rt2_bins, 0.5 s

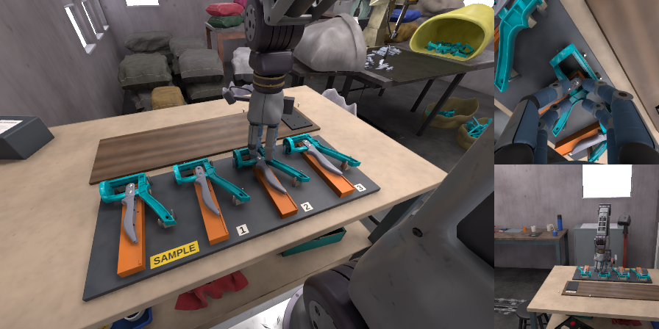R 665 -16 61, 0 1 -100, 82 -58 -1, 16, tips 18 -16 147, 18 16 147, -18 16 147, -18 -16 147. Base. Head -22 42. Camera 327 159 359, 69 -27 -68, -37 -93 0

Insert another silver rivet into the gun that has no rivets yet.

0 150 122 146 126 128 139 223 128 128 128 128 128 128 128 128 128 128 128 128 128 128 128 128 128
